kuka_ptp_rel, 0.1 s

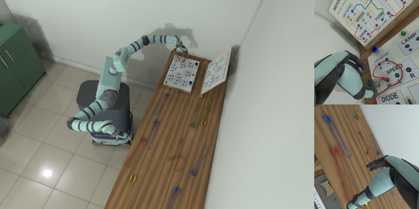R joints -62 56 98 122 132 -88 15, 244 -551 192, -1 -15 -99, 100 -1 -1, 81, tips 13 -10 103, 18 89 104, 3 90 105. L joints 93 72 -54 65 97 -83 39, 711 410 153, 0 10 -99, -100 -1 0, 14, tips 14 -21 90, 14 -58 91, 5 -37 62. Torso joints 120. Base. Camera 410 -1189 1615, 4 56 -83, 100 3 6

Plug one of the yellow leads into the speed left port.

R: PTP_REL {A1 0.08, A2 0.16, A3 -0.24, A4 -0.20, A5 -0.13, A6 0.06, A7 -0.09}
L: PTP_REL {A1 0.12, A2 -0.20, A3 -0.07, A4 -0.15, A5 -0.09, A6 -0.08, A7 0.06}
L: GRIP(14.4)
SET_base({forward 1.4, left -1.4, turn_left -0.50})
